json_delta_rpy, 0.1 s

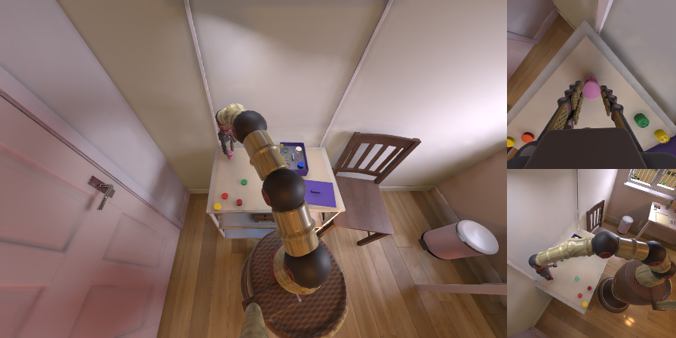R 791 27 80, 0 0 -100, 44 -90 0, 38. Base. Camera 48 164 950, 52 -22 -83, -38 -92 0

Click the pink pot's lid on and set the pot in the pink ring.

{"arm": {"position": {"x": -0.1, "y": 0.1, "z": -6.0}, "grip": 0.01}}
